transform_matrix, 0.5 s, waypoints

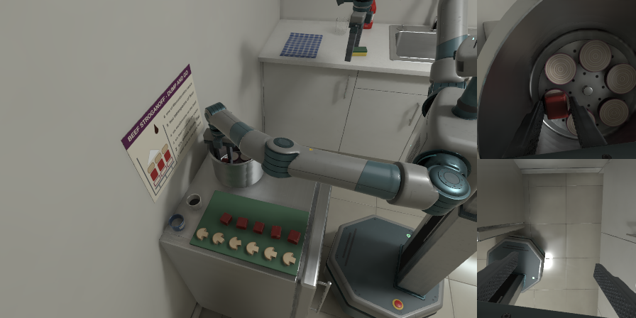R 450 -355 343, 0 0 -100, 0 -100 0, 128. L 796 208 51, 0 0 -100, -98 -22 0, 43. Base. Camera 283 869 939, 38 -57 -73, -88 -47 -9
right matrix: 1.000 -0.002 -0.001 0.450 -0.002 -1.000 0.002 -0.355 -0.001 -0.002 -1.000 0.343; gripper: 0.128
left matrix: 0.218 -0.976 -0.003 0.796 -0.976 -0.218 0.004 0.208 -0.004 0.002 -1.000 0.051; gripper: 0.043
base: 0.000 0.000 0.000

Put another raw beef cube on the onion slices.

right matrix: 1.000 -0.002 0.000 0.450 -0.002 -1.000 0.000 -0.355 0.000 0.000 -1.000 0.343
left matrix: 0.218 -0.976 -0.003 0.779 -0.976 -0.218 0.004 0.215 -0.004 0.002 -1.000 0.186
